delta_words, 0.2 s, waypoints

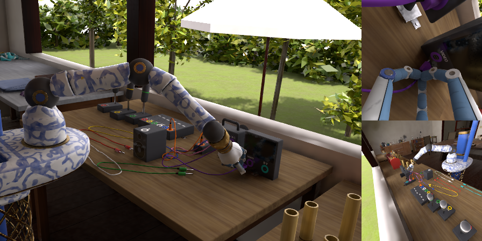R 259 580 1251, 51 72 47, 85 -34 -41, 1, tips 0 -10 133, 5 3 131, -8 6 133. Base. Camera 1376, 1 31 95, 100 -5 0

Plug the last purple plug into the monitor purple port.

R right 8 up 2 away 7 tipnear 1 tipright 1 close 1t500506496i495497497m508494494 B500500500
